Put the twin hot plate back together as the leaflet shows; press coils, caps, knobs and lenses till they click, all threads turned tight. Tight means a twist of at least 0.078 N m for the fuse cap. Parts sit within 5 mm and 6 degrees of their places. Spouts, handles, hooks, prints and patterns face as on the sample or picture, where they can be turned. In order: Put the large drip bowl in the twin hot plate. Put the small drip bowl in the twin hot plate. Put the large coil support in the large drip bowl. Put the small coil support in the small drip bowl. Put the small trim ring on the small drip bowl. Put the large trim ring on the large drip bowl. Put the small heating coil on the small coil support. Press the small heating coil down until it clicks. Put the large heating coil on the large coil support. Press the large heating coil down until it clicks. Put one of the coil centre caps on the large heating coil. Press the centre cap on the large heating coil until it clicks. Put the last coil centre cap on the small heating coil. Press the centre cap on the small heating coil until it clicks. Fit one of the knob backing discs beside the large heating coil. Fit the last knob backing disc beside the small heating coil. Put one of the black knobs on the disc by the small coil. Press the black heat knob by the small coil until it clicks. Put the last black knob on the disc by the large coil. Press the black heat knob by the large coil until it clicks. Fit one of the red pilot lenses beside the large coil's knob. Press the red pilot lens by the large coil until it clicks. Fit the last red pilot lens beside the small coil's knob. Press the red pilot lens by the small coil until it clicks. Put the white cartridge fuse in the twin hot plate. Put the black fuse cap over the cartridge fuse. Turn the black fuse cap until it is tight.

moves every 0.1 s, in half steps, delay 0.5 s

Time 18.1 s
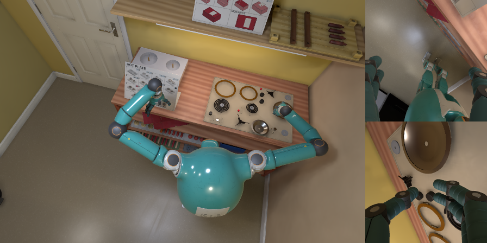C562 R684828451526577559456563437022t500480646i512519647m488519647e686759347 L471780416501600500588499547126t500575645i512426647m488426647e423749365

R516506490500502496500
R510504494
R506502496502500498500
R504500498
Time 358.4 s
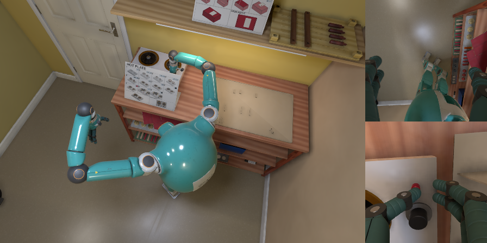C562 R489840526499600496470496405016t500484643i512518646m488517646e549767485 L389782380501600501537499593126t500575645i512426647m488426647e386749309

Rt500490504
hold
Rt500491503
R500498503
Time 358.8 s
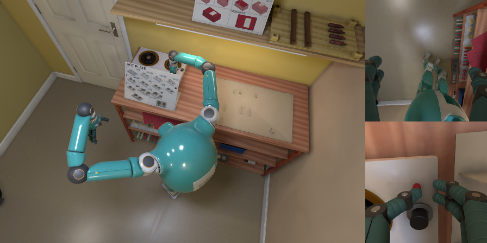C562 R489840526500600497469497405016t500484644i512518646m488517646e548766485 L388783380501600500537499593126t500575645i512426647m488426647e386749309

R500478503t500490502
R521464499t500496500
R555464493t500504497
R588478488499502502500t500507497
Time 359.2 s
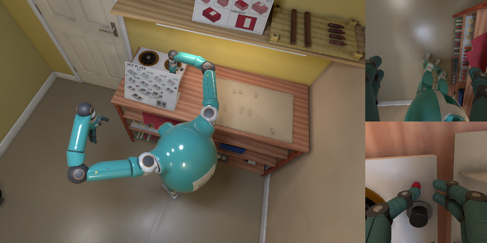C562 R489839526500600496469497405018t500483646i512518646m488517646e548766485 L388782380500600501537499593126t500575645i512426647m488426647e386749309

R612494484499504502500
R623502483500504500500
R626504483500504500500
R626502483
